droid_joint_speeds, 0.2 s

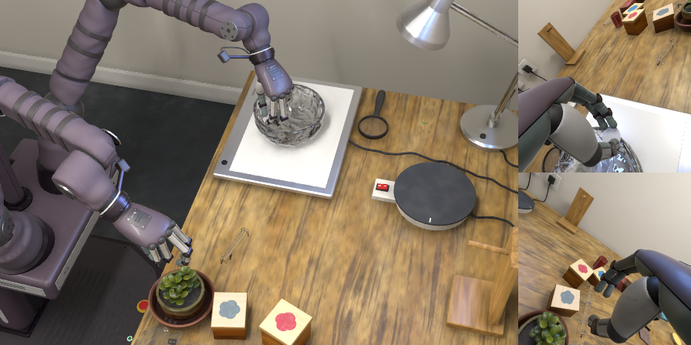R joints -96 38 -108 105 28 34 -15, 556 -243 246, 21 -3 -98, 97 -12 21, 36, tips 14 17 139, 24 68 140, 6 67 140, -9 32 70, -22 31 62. L joints 43 21 55 88 -15 54 -31, 614 274 150, -5 -4 -100, -77 64 1, 16, tips 14 -23 140, 24 -51 141, 7 -58 140, -9 -35 59, -23 -34 54. Torso joints 410. Camera 1012 -958 1428, -22 62 -76, 96 28 -5

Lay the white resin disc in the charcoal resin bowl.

[0.00, 0.00, 0.00, 0.00, 0.00, 0.00, 0.00, 0.69, 0.000, 0.000, 0.000, 0.000, 0.000, 0.000, 0.000, 0.000, 0.000, 0.000, 0.000, 0.000, 0.000, 0.000, 0.000, -0.01, 0.24, -0.03, -0.63, -0.08, 0.45, -0.22, 0.99, 0.000, 0.000, 0.000, 0.000, 0.000, 0.000, 0.000, 0.000, 0.000, 0.000, 0.000, 0.000, 0.000, 0.000, 0.000, 0.000]
